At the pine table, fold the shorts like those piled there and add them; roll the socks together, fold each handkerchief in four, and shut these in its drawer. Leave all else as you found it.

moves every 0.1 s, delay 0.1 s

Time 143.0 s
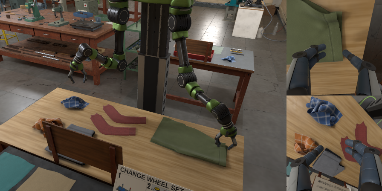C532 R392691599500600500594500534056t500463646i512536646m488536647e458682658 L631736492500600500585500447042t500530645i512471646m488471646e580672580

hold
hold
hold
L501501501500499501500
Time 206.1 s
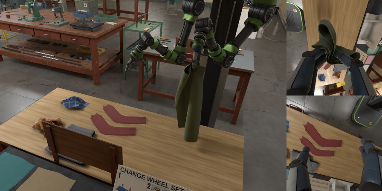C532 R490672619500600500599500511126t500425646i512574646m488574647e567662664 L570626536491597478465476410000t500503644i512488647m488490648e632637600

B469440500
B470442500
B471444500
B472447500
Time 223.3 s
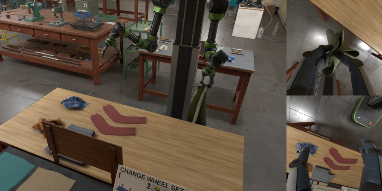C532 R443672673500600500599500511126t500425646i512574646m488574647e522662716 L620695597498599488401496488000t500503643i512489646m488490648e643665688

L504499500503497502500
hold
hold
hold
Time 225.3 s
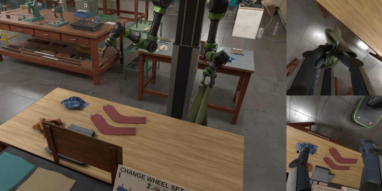C532 R443672673500600500599500511126t500425646i512574646m488574647e522662716 L621695596496599491401495485000t500503643i512489646m488490648e643665687

hold
hold
hold
hold
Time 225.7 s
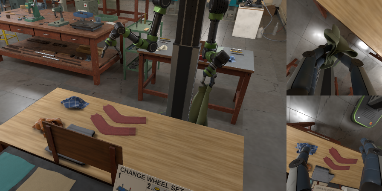C532 R443672673500600500599500511126t500425646i512574646m488574647e522662716 L621695597496599491401495485000t500503643i512489646m488490648e643665687

hold
hold
hold
hold
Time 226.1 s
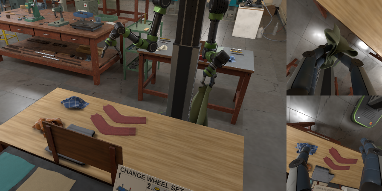C532 R443672673500600500599500511126t500425646i512574646m488574647e522662716 L621695597496599491401495485000t500503643i512489646m488490648e643665687

hold
hold
hold
hold
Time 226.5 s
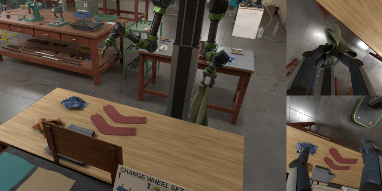C532 R443672673500600500599500511126t500425646i512574646m488574647e522662716 L621695596496599491401495485000t500503643i512489646m488490648e643665687

hold
hold
hold
hold
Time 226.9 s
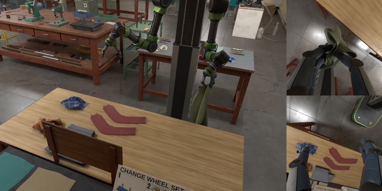C532 R443672673500600500599500511126t500425646i512574646m488574647e522662716 L621695596496599491401495485000t500503643i512489646m488490648e643665687

hold
hold
hold
hold
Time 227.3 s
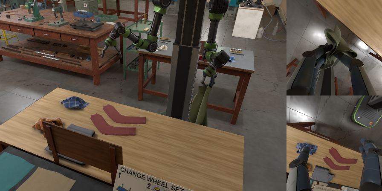C532 R443672673500600500599500511126t500425646i512574646m488574647e522662716 L621695596496599491401495485000t500503643i512489646m488490648e643665687

hold
hold
hold
hold
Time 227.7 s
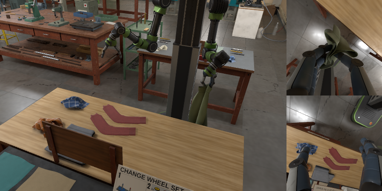C532 R443672673500600500599500511126t500425646i512574646m488574647e522662716 L621695597496599491401495485000t500503643i512489646m488490648e643665687

hold
hold
hold
hold
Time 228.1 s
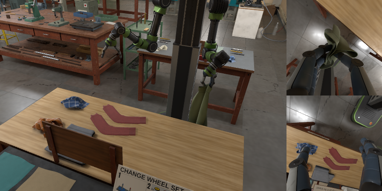C532 R443672673500600500599500511126t500425646i512574646m488574647e522662716 L621695597496599491401495485000t500503643i512489646m488490648e643665687

hold
hold
hold
hold
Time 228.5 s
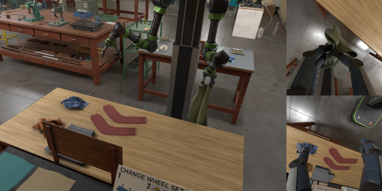C532 R443672673500600500599500511126t500425646i512574646m488574647e522662716 L621695597496599491401495485000t500503643i512489646m488490648e643665687

hold
hold
R505500500t500507500i500492500m500492500 L501498501500499500500
R510500498499499500500t500512500i500487500m500488500 L502498501500498500500
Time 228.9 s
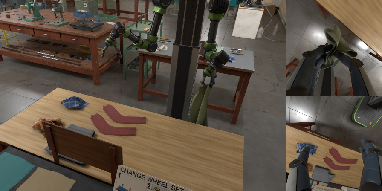C532 R443672673500600500599500511126t500425646i512574646m488574647e522662716 L621695597496599491401495485000t500503643i512489646m488490648e643665687

R516501496498498499500t500511500i500488500m500489500 L502499500500497500500
R520501495498497499500t500510499i500489499m500489499 L503499500500497500500
R526502493497497498500t500511500i500489500m500489500 L504499500500496500500
R530502491497497498500t500511500i500488500m500489500 L504499500500495500500
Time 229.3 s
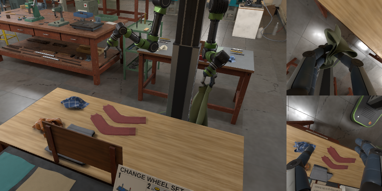C532 R448673671501600498599499513101t500440646i512558647m488558647e526663717 L622695596497600491402495482000t500503643i512489646m488490648e643665688

R536504490496496498500t500511500i500487500m500488500 L504499500500493500500
R541504489495495498500t500511500i500495500m500490500 L505498500501493500500
R546505488495495497500t500504500i500495500m500495500 L506498500501492501500
R550505486495494497500t500504500i500497500m500496500 L506498500501491501500
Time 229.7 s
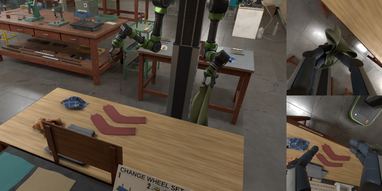C532 R461674667503600493598498518076t500453646i512546647m488545647e533664722 L623695596497600492403495474000t500503643i512489646m488490648e643665688

R553506485494494497500i500496500 L506499500500491500500
R555506485494494497500t500509499i500492500m500493500 L506499500501491500500
R555506485494494496500t500502500i500498500m500498500 L506499500501490500500
R555506485494493496500i500501500m500501500 L506498500501490500500
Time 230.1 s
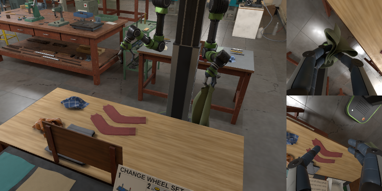C532 R479676661507599487597497525065t500458645i512541647m488541647e542665730 L625695596498600492407495464000t500503643i512489646m488490648e643665689

R555506485494493496500t500497500 L506498500501490500500
R555506486493493496500 L506499499500490500500
R555506486493494496500 L506499500500490500500
R556506486493494496500 L506499500501491500500
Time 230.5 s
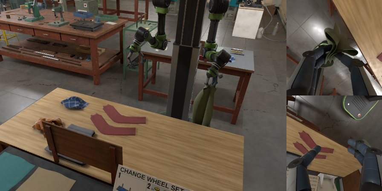C532 R498679655512598481594495533069t500456645i512543647m488543647e546664739 L627695595499600493412496453000t500503643i512489647m488490648e643665690

R556507486494494496500 L506498500501491500500
R556507486494493496500 L506498499501491500500
R555507486494493496500 L506499499501490500500
R555507487493493496500 L505499500501490500500
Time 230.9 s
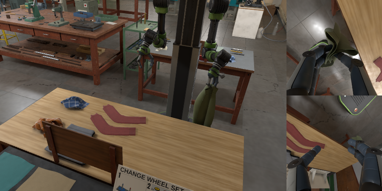C532 R518681649517595475591494541070t500456645i512543647m488543647e545663746 L629695594499600494418496444000t500503643i512489647m488490648e643664690

R556507487493494496500 L505499500500490500500
R556507487492495496500 L506498500500490500500
R556507487492495496500 L506498500500490500500
R556507487492495495500 L506498500501491500500
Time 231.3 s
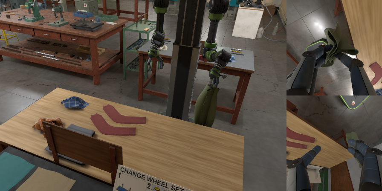C532 R537683644522592469588495547070t500456645i512543647m488543647e540662750 L631695594500600495425497434000t500503643i512489647m488490648e643664691

R556507488492495495500 L506498500501491501500
R556507488492495495500 L506498499501490501500
R556507488492495496500 L506499499501490500500
R556507488492495496500 L506499500501490500500
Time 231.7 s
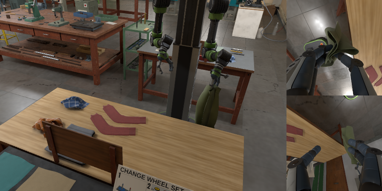C532 R557686639528588462585495553070t500456645i512543647m488543647e534662748 L633695594500600497433497426000t500503643i512489647m488490648e643664691

R556507488493495496500 L506499500501491500500
R556507489493495495500 L506498500500491500500
R555507489493495495500 L506498500500491500500
R554507490492496496500 L506498500501490500500
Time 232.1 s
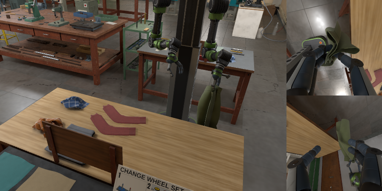C532 R576688634534583456582497558070t500456645i512543647m488543647e533663741 L635695593500600498442498419000t500503643i512489647m488490648e643664691

R551506491493496496500 L505498500501491500500
R547506492493496496500 L504498500501492500500
R541505493494496497500 L504499501500493500500
R536505494495496497500 L504499501500494500500
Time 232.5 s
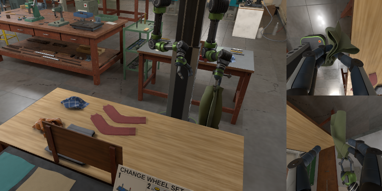C532 R594691630540578451579498562070t500456645i512543647m488543647e535664735 L637695592500600499450499413000t500503643i512489647m488490648e643664691

R531504495496497497500 L503499501500494500500
R526503496497498498500 L502498500501495500500
R520502497497498498500 L501498501501496500500
R514501499 L501498501
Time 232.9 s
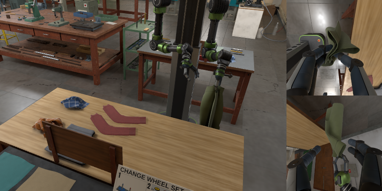C532 R605692627543574449577499564070t500456645i512543647m488543647e538664731 L638695592500600500456500410000t500503643i512489647m488490648e643664691

R508500500
hold
hold
hold
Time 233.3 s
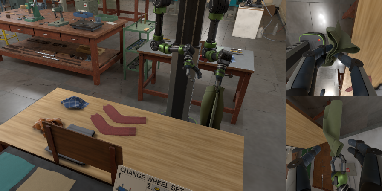C532 R608693627544573448576500565070t500456645i512543647m488543647e539664730 L639695592500600500457500410000t500502643i512489647m488490648e643664691

hold
hold
L499499501
R499499502
hold
L499498502
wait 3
R501500500499500499500t500496500i500504500m500504500
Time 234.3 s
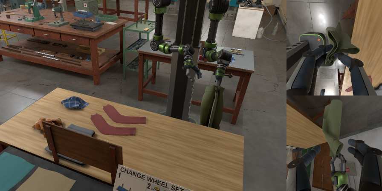C532 R607693627544573448576500565070t500456645i512543647m488543647e538664730 L638695592500600500457500410000t500503643i512489647m488490648e643664691

R504500499498500499500t500495500i500505500m500505500
R507501497497500498500
R510502495496499496500
R513503492495499495500
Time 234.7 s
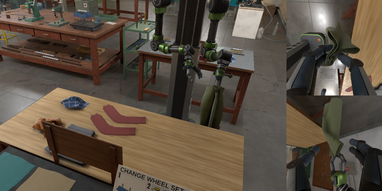C532 R609693626546571447576500565078t500452645i512547647m488547647e539665730 L638695592500600500457500410000t500503643i512489647m488490648e643664691

R515504491494499495500
R516505490493500494500
R516506490493500494500
R515507489493499494500
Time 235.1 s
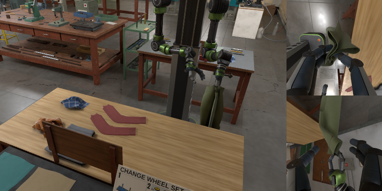C532 R614695622550564442576500566079t500451645i512547647m488548647e540665728 L638695592500600500457500410000t500503643i512489647m488490648e643664691

R514507488493499494500
R513508488494499495500
R513508488495500495500
R513508488
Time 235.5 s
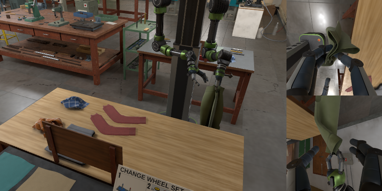C532 R620697617555556438575500566079t500451645i512547647m488548647e543664725 L638695592500600500457500410000t500503643i512489647m488490648e643664691

R513509488
R513510488
R511511488
R510510489
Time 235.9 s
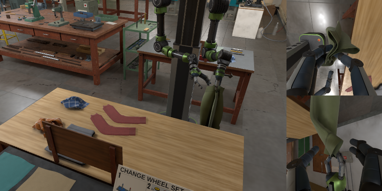C532 R624701612556554437575500566079t500451645i512547647m488548647e547664721 L638695592500600500457500410000t500503643i512489647m488490648e643664691

R508509491
R506506494
R504505496
hold
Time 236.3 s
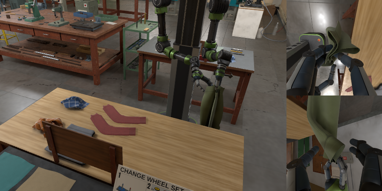C532 R627704609556554437575500566079t500451645i512547647m488548647e550663718 L638695592500600500457500410000t500503643i512489647m488490648e643664691

hold
hold
hold
R501501500t500505500i500495500m500495500
R503502499
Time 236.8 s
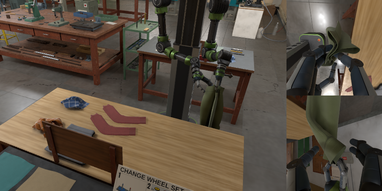C532 R628705608556554437575500566078t500452645i512547647m488547647e551663717 L638695592500600500457500410000t500503643i512489647m488490648e643664691

R505502497t500505500i500495500m500495500
R506503496t500505500i500495500m500495500
R507503495t500505500i500495500m500495500
R507504495t500505500i500495500m500495500
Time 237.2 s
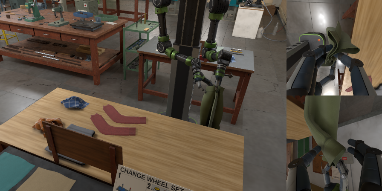C532 R630706606556554437575500566065t500459645i512540647m488541647e553663715 L638695592500600500457500410000t500503643i512489646m488490648e643664691

R506503496t500505500i500495500m500495500
R504502497t500505500i500495500m500495500
Rt500505500i500495500m500495500
R501500500t500505500i500495500m500495500
